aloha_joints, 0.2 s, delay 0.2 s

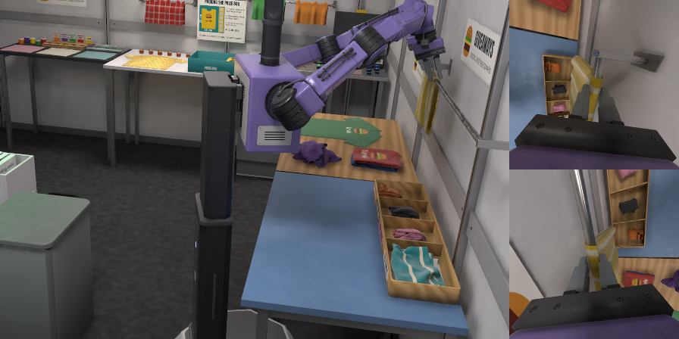R joints 132 -5 58 47 -23 -105 3, 618 -10 1311, 36 -11 -93, -88 28 -37, 22. L joints 103 19 116 51 -62 -125 -34, 674 168 1311, 35 -11 -93, 88 -29 37, 20. Torso joints 842. Base. Camera -346 -1804 1709, 19 91 -37, 98 -17 6
[1.800, 0.336, 2.027, 0.887, -1.074, -2.178, -0.600, 0.22, 2.305, -0.082, 1.008, 0.826, -0.405, -1.825, 0.049, 0.23, 0.842, 0.000, 0.000, 0.000]

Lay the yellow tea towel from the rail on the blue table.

[1.803, 0.317, 2.027, 0.853, -1.087, -2.168, -0.621, 0.19, 2.293, -0.090, 1.006, 0.799, -0.405, -1.830, 0.038, 0.20, 0.842, 0.000, 0.000, 0.000]
